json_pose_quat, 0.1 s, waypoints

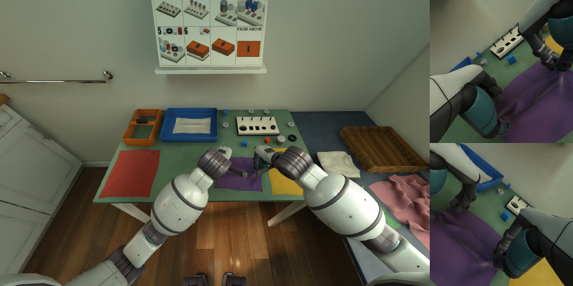R 529 -203 55, 1 0 -100, 99 16 1, 0, tips 21 38 152, 29 57 153, 7 60 152. L 527 -42 50, 0 -1 -100, -98 19 -1, 42, tips 21 -26 153, 30 -89 155, 6 -89 154. Base. Head 0 52. Camera 170 0 693, 61 0 -79, 0 -100 0
{"right": {"position": [0.529, -0.203, 0.055], "rotation": [0.004, 0.649, 0.761, 0.002], "gripper": 0.000, "thumb": [0.021, 0.038, 0.152], "index": [0.029, 0.057, 0.153], "middle": [0.007, 0.060, 0.152]}, "left": {"position": [0.527, -0.042, 0.050], "rotation": [0.000, -0.637, 0.771, -0.004], "gripper": 0.042, "thumb": [0.021, -0.026, 0.153], "index": [0.030, -0.089, 0.155], "middle": [0.006, -0.089, 0.154]}, "base": [0.000, 0.000, 0.000], "head": [-0.002, 0.909]}

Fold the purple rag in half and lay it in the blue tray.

{"right": {"position": [0.528, -0.203, 0.054], "thumb": [0.024, 0.062, 0.144], "index": [0.029, 0.044, 0.147], "middle": [0.006, 0.057, 0.150]}, "left": {"position": [0.527, -0.042, 0.042], "rotation": [-0.001, -0.644, 0.765, -0.004], "gripper": 0.043, "thumb": [0.020, -0.027, 0.153], "index": [0.030, -0.090, 0.155], "middle": [0.006, -0.090, 0.154]}}
